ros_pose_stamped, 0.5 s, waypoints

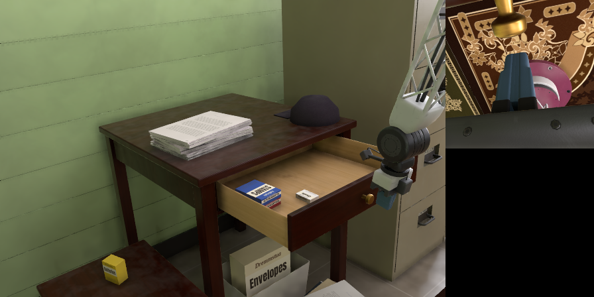R 459 416 50, 14 15 -98, 70 -71 0, 0. Camera -573 668 607, 92 16 -35, 14 -99 -8
pose: {position: {x: 0.4593, y: 0.4164, z: 0.0497}, orientation: {x: -0.921, y: -0.377, z: -0.095, w: 0.040}}
gripper: {position: 0.0000}

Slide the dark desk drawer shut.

pose: {position: {x: 0.4972, y: 0.4544, z: 0.0485}, orientation: {x: -0.919, y: -0.376, z: -0.110, w: 0.047}}
gripper: {position: 0.0005}
